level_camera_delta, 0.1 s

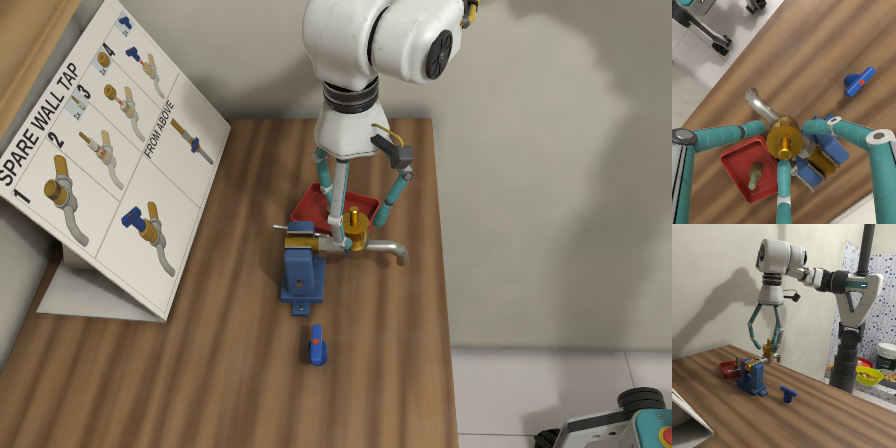R -1 650 587, 0 100 0, -98 0 -18, 48, tips 0 -30 200, 27 15 199, -26 15 199. Base. Camera 777, -3 74 67, 100 4 0

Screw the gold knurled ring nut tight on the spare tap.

R500500500501432500499t500500500i500500500m500500500 B500500500
